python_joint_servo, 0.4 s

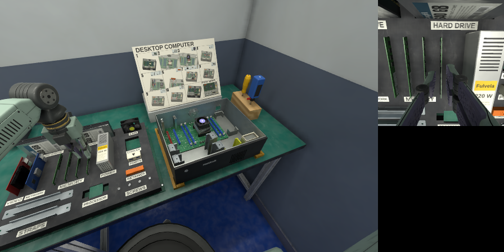R joints -76 99 83 99 80 96 -25, 687 221 53, 0 0 -100, 1 -100 0, 18. Torso joints 613. Base. Camera 233 -29 512, 67 -26 -69, -36 -93 0
arm.servo_j([-1.325, 1.725, 1.444, 1.724, 1.394, 1.670, -0.429])
arm.gripper.move(0.018)
torso.move(0.613)
base.move(0.000, 0.000, 0.000)

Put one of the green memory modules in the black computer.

arm.servo_j([-1.328, 1.715, 1.458, 1.735, 1.410, 1.655, -0.432])
